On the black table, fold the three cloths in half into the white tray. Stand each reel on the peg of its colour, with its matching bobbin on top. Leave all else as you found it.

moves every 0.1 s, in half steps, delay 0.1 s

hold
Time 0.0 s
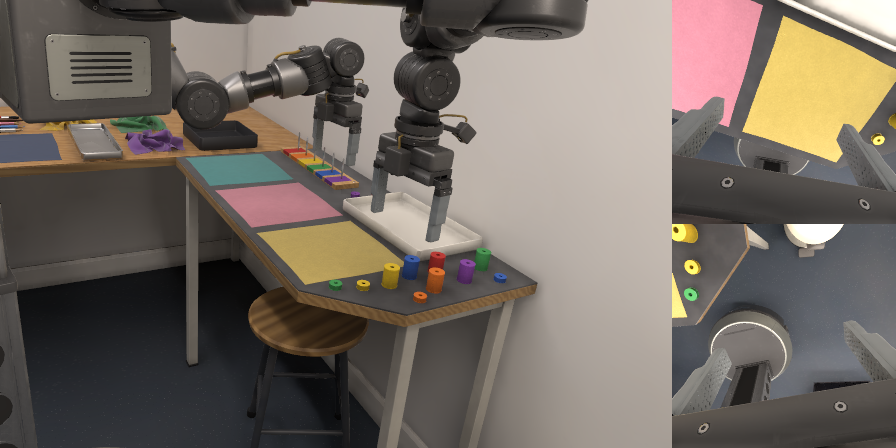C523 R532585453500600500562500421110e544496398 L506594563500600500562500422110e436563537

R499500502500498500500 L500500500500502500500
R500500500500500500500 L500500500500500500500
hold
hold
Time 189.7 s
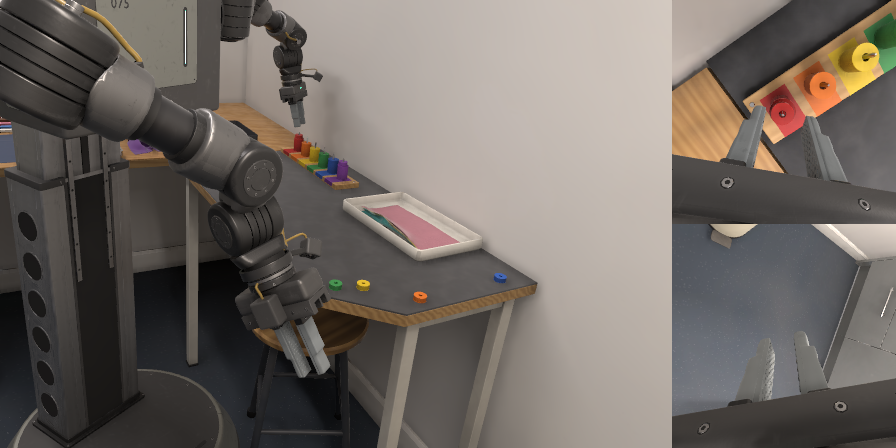C523 R502620405548585477577447464021e434523384 L480615712525597493472500404036e437522664

hold
L501498486500502500500
L507498467500504500506
L512498442500506500500
L519496417500506500500
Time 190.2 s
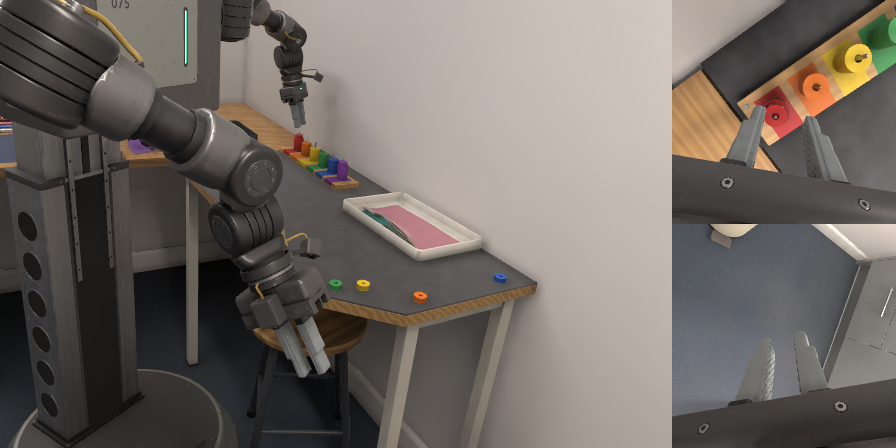C523 R502620405548585477577447464021e434523384 L481615709525597493471500404037e434521664

L523496403500508500500
L525496401498510499500
L527498398498510499500
L526500400498508499500
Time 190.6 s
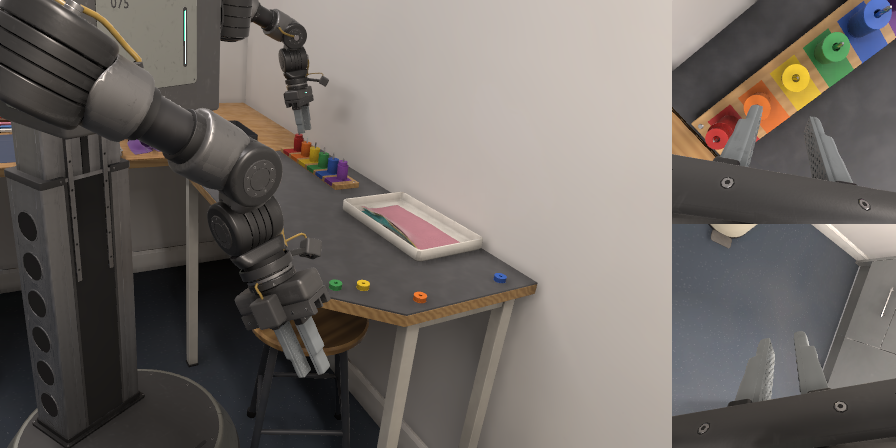C523 R502620405548585477577447464021e434523384 L486614690524597491465501406042e424519662

L526500397498508499500
L524498398499510502500
L526498400499510502500
L528500401500510500500
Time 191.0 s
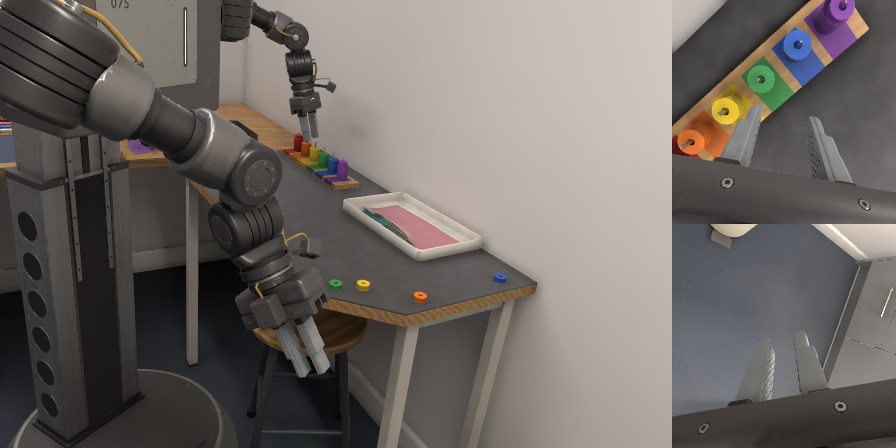C523 R502620405548585477577447464021e434523384 L492614668524597490459501409042e421520662

L529502399498510499500
L527502398497508500500e532518508
L527502398499508502500
L528502401500510500500
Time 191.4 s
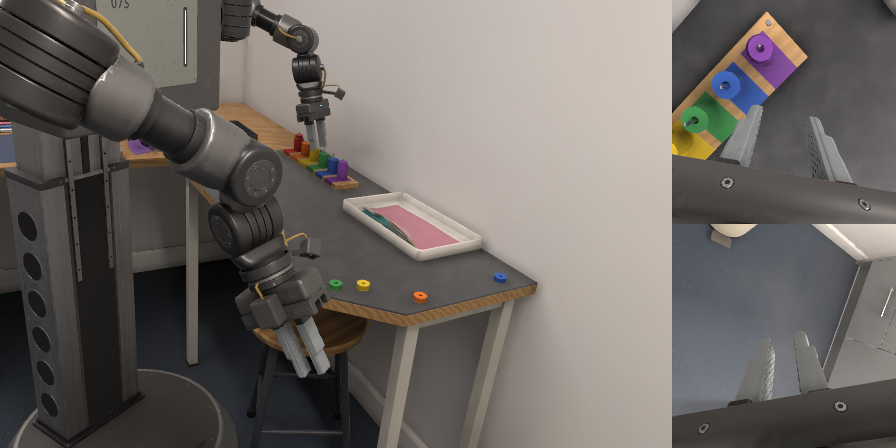C523 R502620405548585477577447464021e434523384 L498614646523597488453500412042e427522663

L529504399500510500500
L529504399498510499500
L529504399498510499500e587514499
L529504399500508500500e600516495
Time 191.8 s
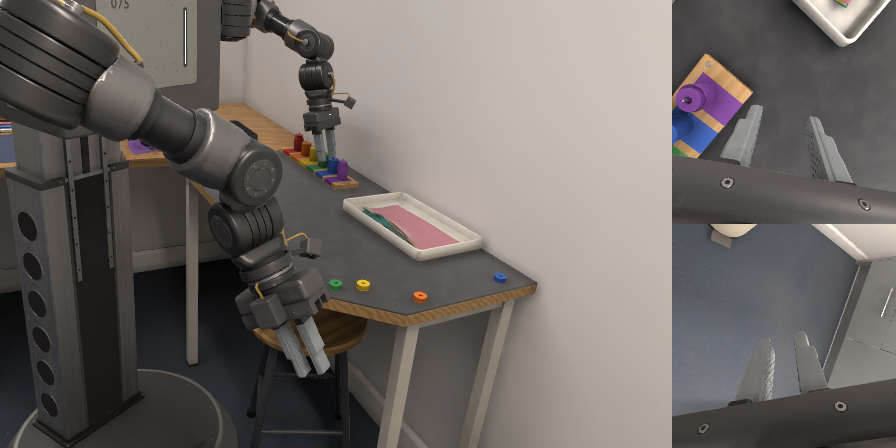C523 R502620405548585477577447464021e434523384 L505615625523597487447501415042e441524664

L529504402499508502500e612508487
L530504401499510502500e623504477
L530506401500510500500e630502465
L532504399500510500500e635500453
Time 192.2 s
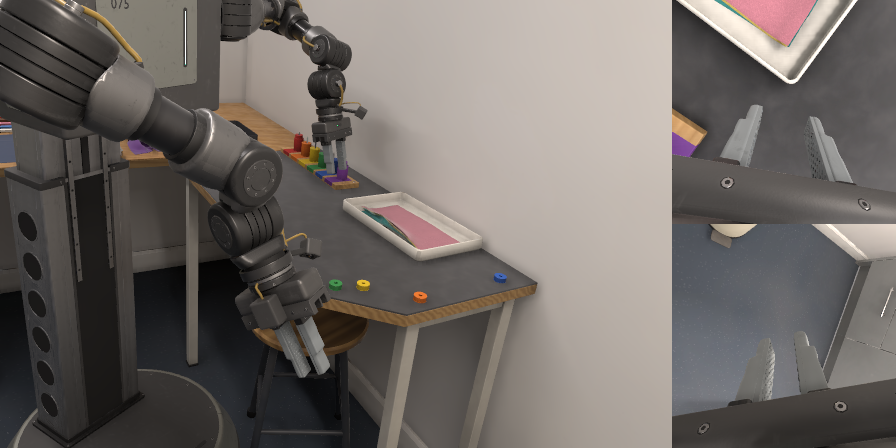C523 R502620405548585477577447464021e434523384 L511616604521597485442500419042e465527662

L530506401500510500500
L532504402500508500500
L532504402500508500500
L532506402500510500500
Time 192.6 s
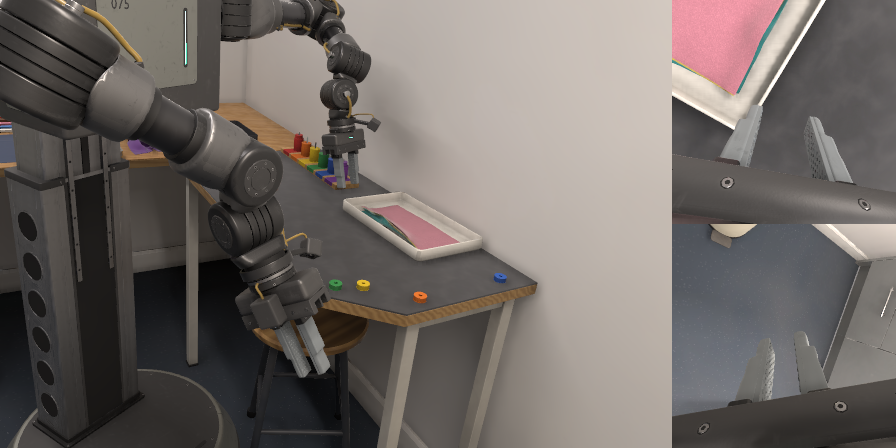C523 R502620405548585477577447464021e434523384 L518617582520597484436501423042e494526649

L533506400500510500500e603496404
L535506402498510499500e587494401
L536506400498510499500
L536508400500510500500
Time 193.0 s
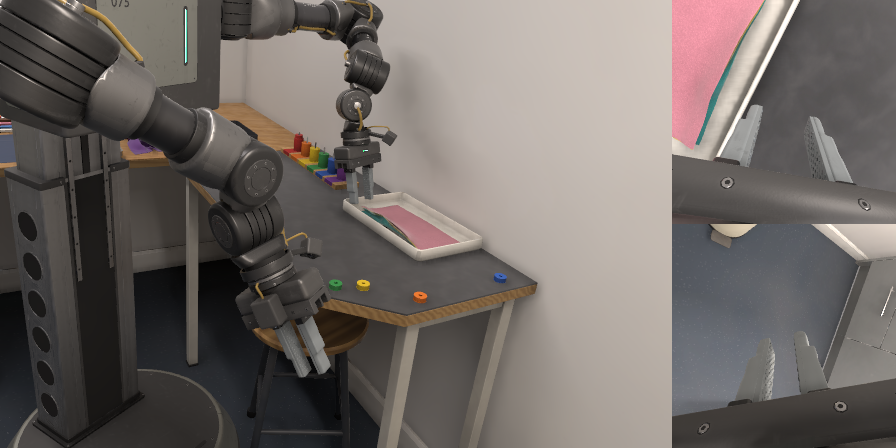C523 R503620405548585477577447464021e434523384 L526619561519597483431501428042e517526629

L535508402499508502500
L535510402499508502500
L536510403500510500500
L535510404498510499500e531504406
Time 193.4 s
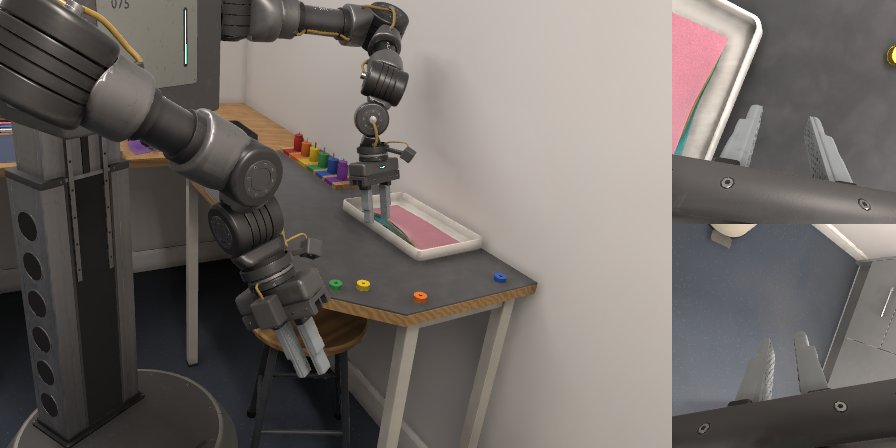C523 R502620405548585477577447464021e434523384 L534621539517597481426500432042e530527607

L533512410498508499500e525504414
L532514415500508500500e519506414
L533516413500508500500
L534518412498508499500
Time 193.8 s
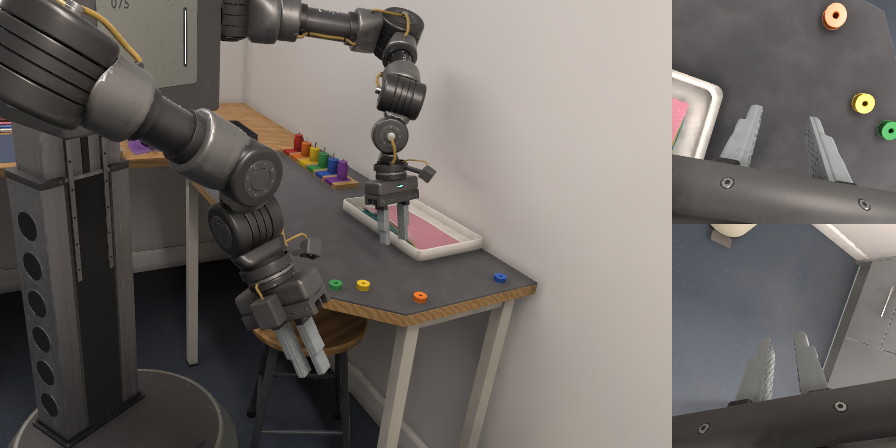C523 R502620405548585477577447464021e434523384 L542624520516597480422500438042e536528588

L533520413498508499500
L533522413501508498500
L528524425501508498500
L522526443498506499500
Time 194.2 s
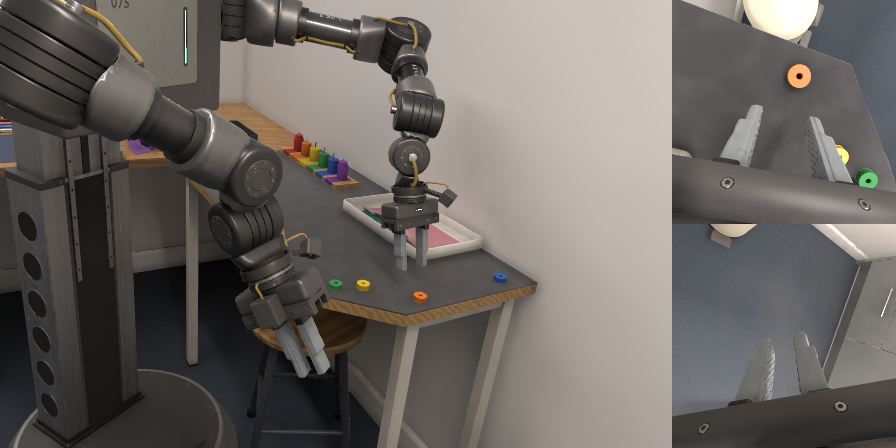C523 R502620405548585477577447464021e434523384 L549628501515597479418500442042e537532569

L514528467e495518465
L506528489e497512482
L501528498
L500524500
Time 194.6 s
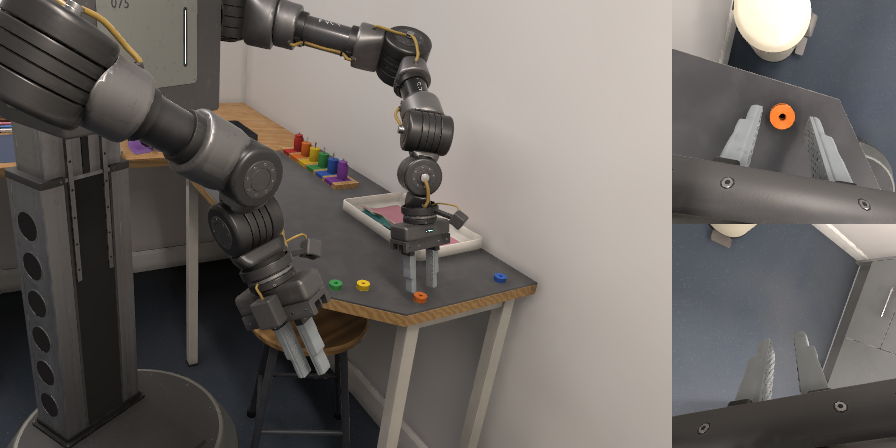C523 R502620405548585477577447464021e434523384 L553634492515597478417500445042e537536560

L500516500
L500510500
hold
hold
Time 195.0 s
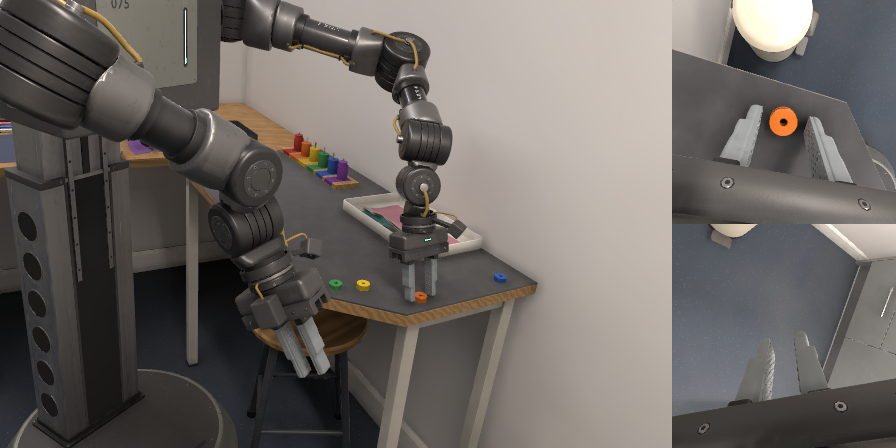C523 R502620405548585477577447464021e434523384 L553638492515596478417500444042e536538559

L500500500500500500477
hold
hold
hold
